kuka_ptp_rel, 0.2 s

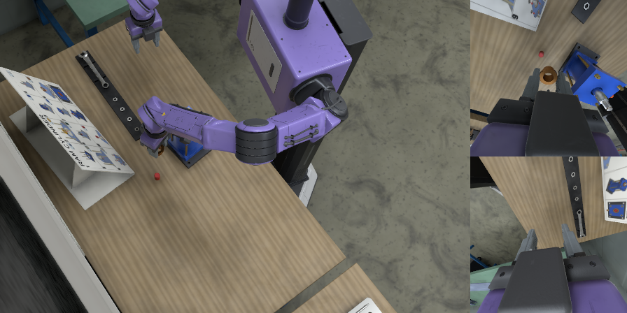R joints 105 66 83 127 -44 -112 4, 401 -220 262, 0 0 -100, 100 6 0, 52. L joints 124 17 45 102 -42 -64 24, 476 75 174, 1 0 -100, -82 -57 0, 35. Torso joints 826. Base. Camera 667 755 1688, -24 -34 -91, -91 40 9

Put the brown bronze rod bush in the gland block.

R: PTP_REL {A1 0.04, A2 0.01, A3 0.01, A4 -0.02, A5 0.07, A6 -0.04, A7 -0.01}
L: PTP_REL {A1 5.91, A2 -0.17, A3 2.66, A4 5.86, A5 3.65, A6 -1.42, A7 4.52}
L: GRIP(25.1)
